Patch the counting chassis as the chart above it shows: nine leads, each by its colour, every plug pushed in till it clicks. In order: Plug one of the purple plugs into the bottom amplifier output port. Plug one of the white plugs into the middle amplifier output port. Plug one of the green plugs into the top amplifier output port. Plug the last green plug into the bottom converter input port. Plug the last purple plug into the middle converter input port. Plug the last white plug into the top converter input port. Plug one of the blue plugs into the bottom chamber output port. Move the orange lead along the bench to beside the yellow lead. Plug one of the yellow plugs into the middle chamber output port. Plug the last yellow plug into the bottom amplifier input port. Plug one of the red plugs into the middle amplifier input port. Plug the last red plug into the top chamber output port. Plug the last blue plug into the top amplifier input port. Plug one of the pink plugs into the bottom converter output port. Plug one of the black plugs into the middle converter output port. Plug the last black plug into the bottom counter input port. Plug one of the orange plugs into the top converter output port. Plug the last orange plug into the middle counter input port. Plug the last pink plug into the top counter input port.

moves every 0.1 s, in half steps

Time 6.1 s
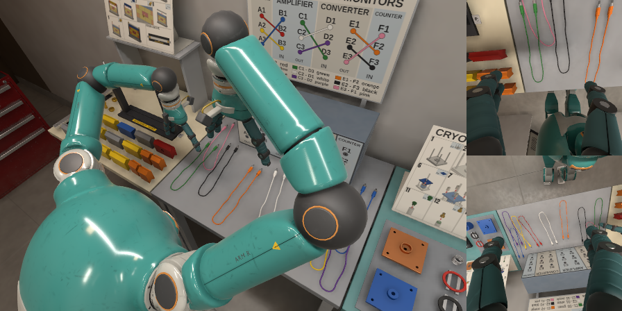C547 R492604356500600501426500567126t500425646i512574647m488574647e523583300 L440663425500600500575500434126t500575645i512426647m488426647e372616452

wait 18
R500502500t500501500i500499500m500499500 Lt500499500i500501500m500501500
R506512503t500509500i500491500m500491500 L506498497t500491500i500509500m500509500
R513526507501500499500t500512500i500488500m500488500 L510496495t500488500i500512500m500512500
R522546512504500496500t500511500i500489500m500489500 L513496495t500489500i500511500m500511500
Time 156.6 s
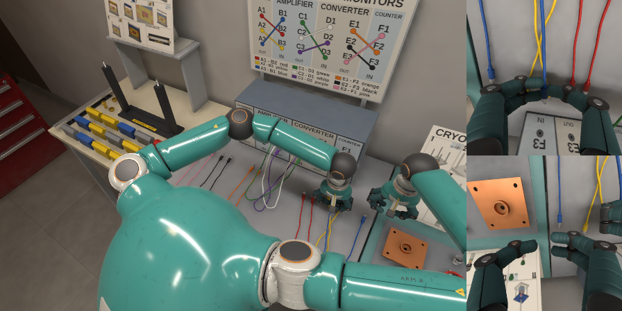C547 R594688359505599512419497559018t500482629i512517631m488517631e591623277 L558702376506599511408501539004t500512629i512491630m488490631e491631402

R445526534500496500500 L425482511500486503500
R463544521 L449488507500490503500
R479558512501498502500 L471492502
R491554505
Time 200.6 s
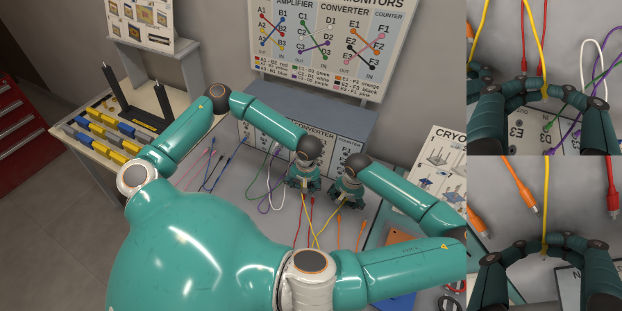C547 R576711382506599511425497566004t500489628i512509629m488510630e602644308 L539700392502599512402499521003t500512629i512491630m488491631e476623422

R500466500
R500476500
R500488500
R500496500
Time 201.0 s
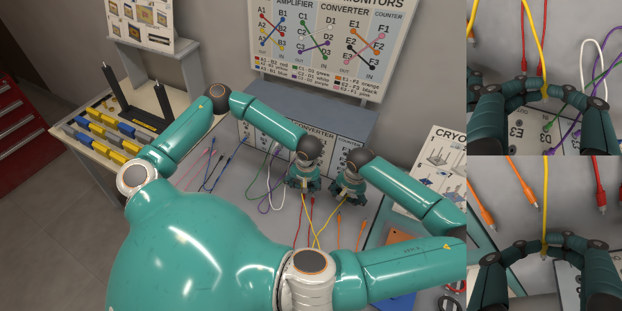C547 R576706382506599511425497566004t500489628i512509629m488510630e603641308 L539700392502599512402499521003t500512629i512491630m488491631e476623422

hold
hold
R498492501 L498484501
R497484502 L497466502
R495470504 L495440504
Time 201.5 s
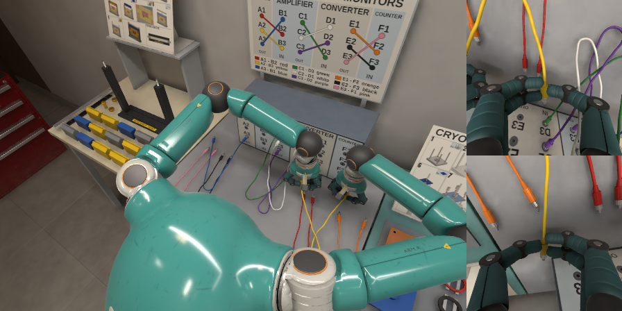C547 R575703382506599511425497566004t500489628i512509629m488510630e603641308 L538695392502599512402499521003t500512629i512491630m488491631e475621422

R495460507500498500500 L495420507500502500500e480456501
R495450507 L492410506e476448499
R492442506 L491410507e478452497
R491428507499500498500 L490420510500502500500e479462499
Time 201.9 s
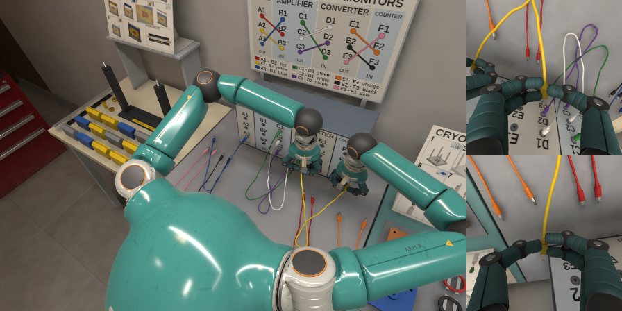C547 R574691384506599511425497566004t500489628i512509629m488510630e602636309 L537675394503599512402500522003t500512629i512491630m488491631e471611422

R489416512 L487434513e479466499
R487408513499498498500 L486448514500502500500
R486398514 L486450514500504500500
R484400515e485456530 L482456517e490490503
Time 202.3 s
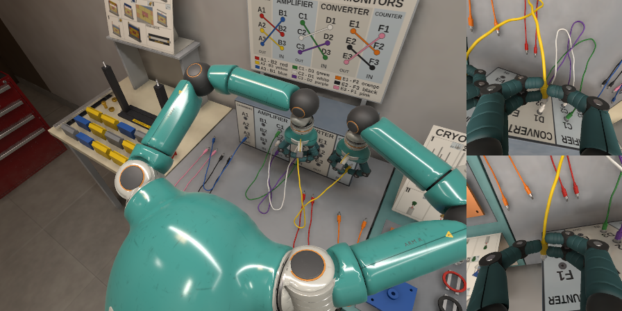C547 R571671386507599511424498565004t500489628i512509629m488510630e600629314 L533664397503599512403500524003t500512629i512491630m488491631e466605423

R481408518497498500500e482456535 L481460521501504502500e475484507
R470428527 L468470531500506500500e458484515
R453450537498496497500 L454478545500508500500e442492526
R439474551496496495500 L439488561500512500500e426502536
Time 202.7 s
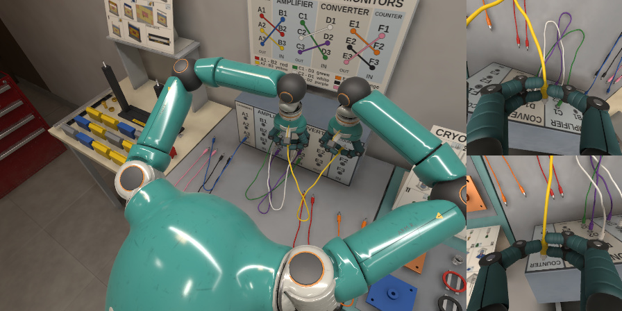C547 R563656393508599510422500563004t500489628i512509629m488510630e596621324 L525658405504599512404500529003t500512629i512491630m488491631e457603426

R429490559496496495500e456470576 L430496569500514500500e416510539
R426500561498494497500e451470573 L428500573498514501500e411514536
R426500561498494497500 L425500573498514501500e408516530
R429500562498494497500 L425498573500514500500e408516522
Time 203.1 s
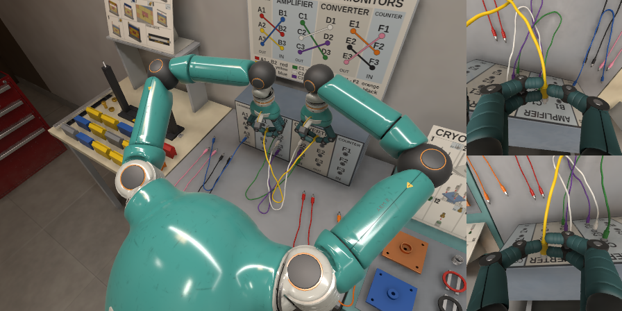C547 R549656405510599507420504560004t500489628i512509629m488510630e585616342 L511657418505599511408500538003t500512629i512491630m488491631e438606434

R426500561499494496500 L426500574501514502500e410516516
R426502561498494497500 L426502574501514502500e412516509
R425500563499494498500 L426500574500516500500e411518504
R426500561500494497500 L425500573500516500500e415518499
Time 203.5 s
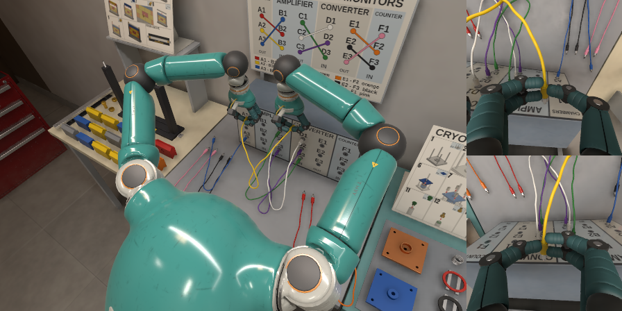C547 R533656419512599505418507557004t500489628i512509629m488510630e569615357 L495658434506599511413500549003t500512629i512491630m488491631e418609436

R426500561499494496500 L425500573500514500500e423514493
R428504560498494497500 L428502573500514500500
R431506558498494497500 L431508571501514502500
R442518549 L441528557501510502500
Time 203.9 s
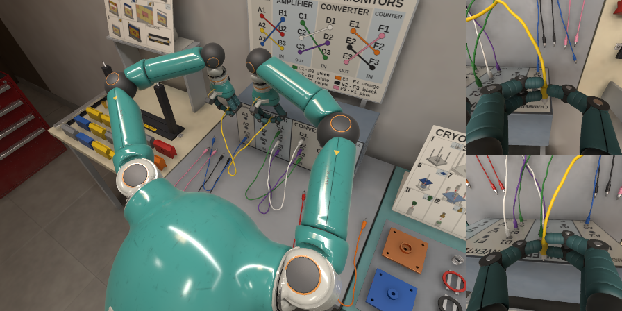C547 R515657433515599503416511553004t500489628i512509629m488510630e549615369 L477659452507599510419500559003t500512629i512491630m488491631e402613434

R454530539500496497500 L455548546500508500500
R470546527 L469572532500506500500
R478560517 L481586521500504500500
R487574513 L487582513
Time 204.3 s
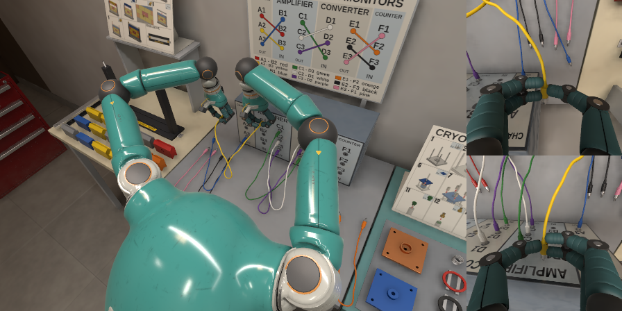C547 R509668439516599504415512551004t500489628i512509629m488510630e539620373 L470675458508599509421500562003t500512629i512491630m488491631e395619434

R489582509500498500500e499538508 L490568510500502500500e490514500
R491594505 L492554509e492508499
R493598503 L493542508502502499500
R494596505 L494536505
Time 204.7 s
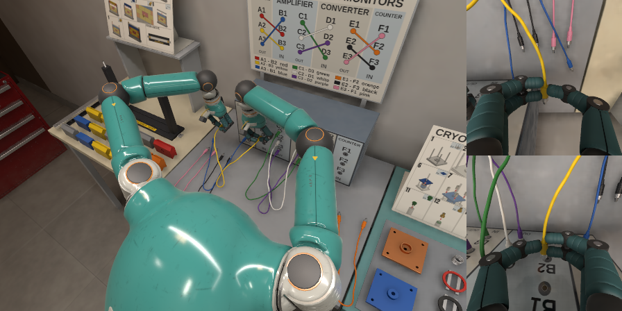C547 R507686440516599503415512551004t500489628i512509629m488510630e538630375 L469685460508599509422500563003t500512629i512491630m488491631e393622434

R495588504 L495532504
R496568501 L497522502
R496544501 L498514501
R498520501 L498506501
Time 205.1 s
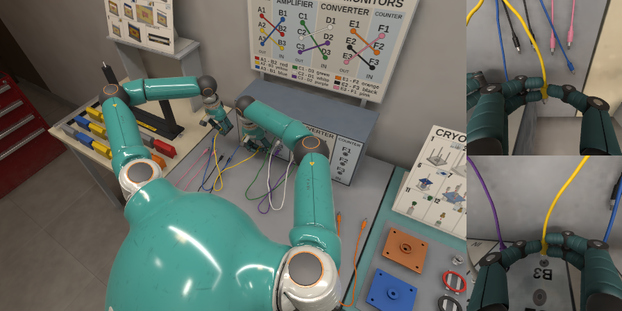C547 R506702441516599503415512551004t500489628i512509629m488510630e537639376 L468691460508599509422500563003t500512629i512491630m488491631e392623434

R500506500
hold
hold
R501498502 L500500500
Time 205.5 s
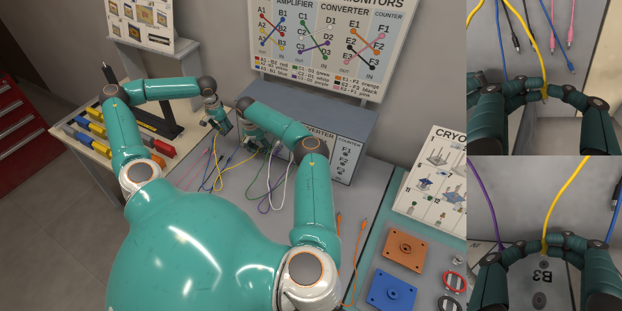C547 R506702441516599504415512551004t500489628i512509629m488510630e538640376 L468691460508599509422500563003t500512629i512491630m488491631e392623434

R502498503500498500500
R502498506
R505498509500498500500
R506498511
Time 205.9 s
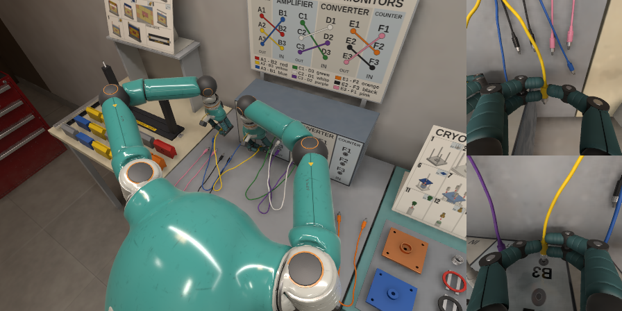C547 R507701442516599504414512549004t500489628i512509629m488510630e537640376 L468691460508599509422500563003t500512629i512491630m488491631e392623434

R506500511500498500500
R507500512
R509500511
R511498514502500499500
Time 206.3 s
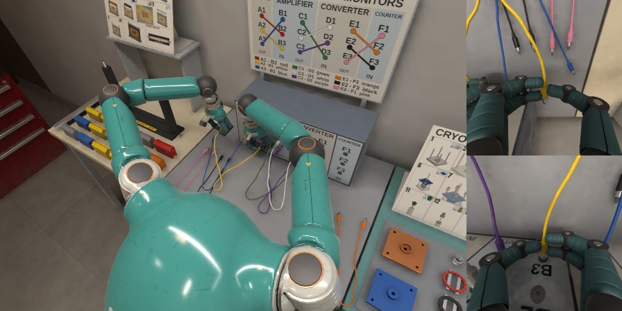C547 R508702444516599503413512549004t500488629i512509629m488509630e535640377 L468691460508599509422500563003t500512629i512491630m488491631e392624434

R512498516
R512498516
R514500517
R511500514
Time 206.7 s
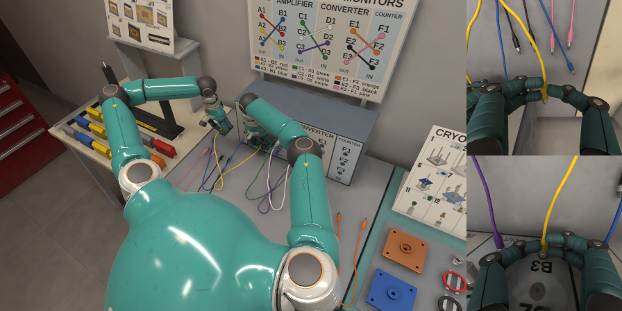C547 R509702445516599503413512549004t500488629i512509629m488509630e533640377 L468691460508599509422500563003t500512629i512491630m488491631e392623434

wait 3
Rt500512493i500491496m500490495
R506498508t500505496i500497498m500497497
R505498506t500497500i500504501m500504500
R505498503t500495501i500507501m500507500
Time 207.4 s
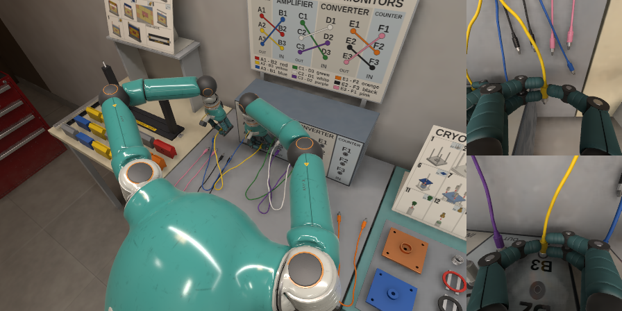C547 R510701446516599504414512549007t500487629i512511630m488511630e534640377 L468691460508599509422500563003t500512629i512491630m488491631e392623434

R502498499t500495501i500507501m500507501
R495496494t500496501i500506501
R494482489t500497500i500503500
R494464489 L502500499
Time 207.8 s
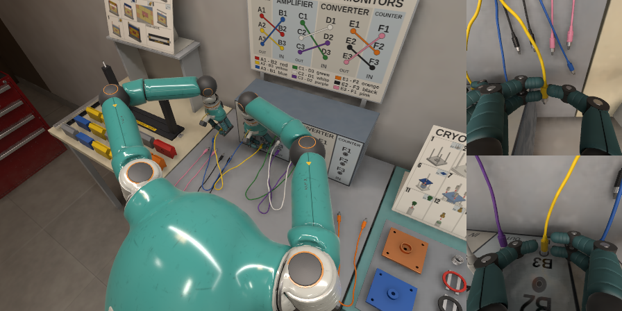C547 R509698444516599504414512549018t500482629i512517631m488516631e535639377 L468691460508599509422500563003t500512629i512491630m488491631e392624434

R496442488t500499500 L504500499
R498424488 L507500497
R504410489501502502500 L510500497
R509406485 L515500493500502500500
